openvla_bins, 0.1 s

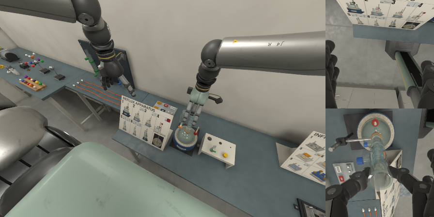R 163 12 572, -4 67 74, -44 66 -61, 16, tips 0 -18 143, 23 77 145, 0 16 145, -23 77 145. L -204 -93 518, 0 64 77, 90 33 -28, 126, tips 0 76 145, 23 -74 147, 0 -74 147, -23 -74 147. Base. Camera 829, 0 -64 -77

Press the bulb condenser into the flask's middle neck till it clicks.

128 128 128 128 128 128 5 128 118 132 128 128 128 128 146 137 128 128 128 128 128 128 128 128 128 255 128 128 128 128 128 128 128 128 128 128 128 128 128 128 128
